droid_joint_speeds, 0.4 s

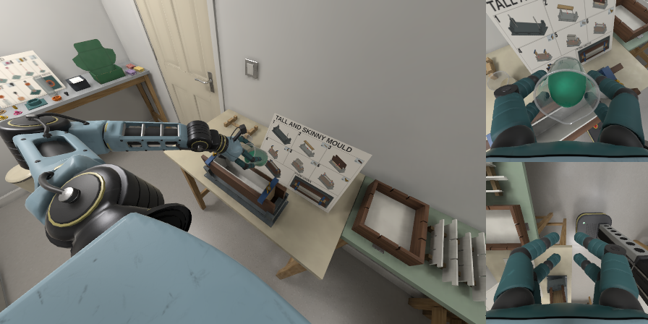R joints 74 91 -67 130 94 -95 -140, 347 -341 1177, 0 0 -100, -100 1 0, 20, tips 19 -18 131, 19 18 131, -19 18 131, -19 -18 131. L joints 103 102 -124 135 -117 28 -79, 442 278 1118, 65 -37 -66, -51 -86 -2, 55, tips 19 36 131, 19 -36 131, -19 -36 131, -19 36 131. Torso joints 877. Base. Head 39 51. Camera 111 48 1572, 49 40 -78, 63 -78 0

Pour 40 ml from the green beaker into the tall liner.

[0.00, 0.00, 0.00, 0.00, 0.00, 0.00, 0.00, 0.82, 0.000, 0.000, 0.000, 0.000, 0.000, 0.000, 0.000, 0.000, 0.000, 0.000, 0.000, 0.000, -0.05, 0.10, -0.29, -0.08, -0.59, -0.63, 0.30, 0.64, 0.000, 0.000, 0.000, 0.000, 0.000, 0.000, 0.000, 0.000, 0.000, 0.000, 0.000, 0.000, 0.001, 0.000, 0.000, 0.000, 0.00, 0.00]
